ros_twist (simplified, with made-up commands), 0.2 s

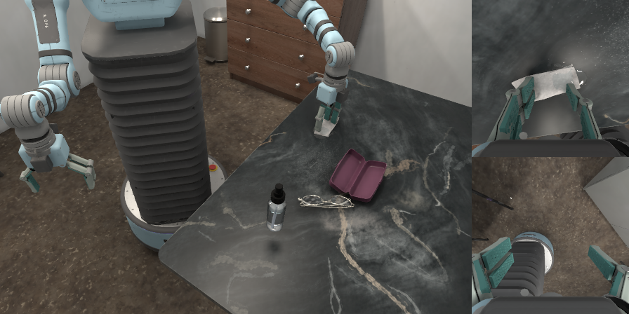R 454 -212 809, 0 0 -100, 0 -100 0, 120. L 270 530 759, 0 0 -100, 56 -83 0, 55. Camera 1059 118 1449, -70 11 -71, 17 99 -1

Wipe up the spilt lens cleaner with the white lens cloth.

right_twist: {linear: {x: 0.000, y: 0.000, z: 0.000}, angular: {x: 0.00, y: 0.00, z: 0.00}}
right_gripper: {position: 0.120}
left_twist: {linear: {x: 0.020, y: -0.027, z: 0.000}, angular: {x: 0.04, y: 0.03, z: -0.14}}
left_gripper: {position: 0.055}
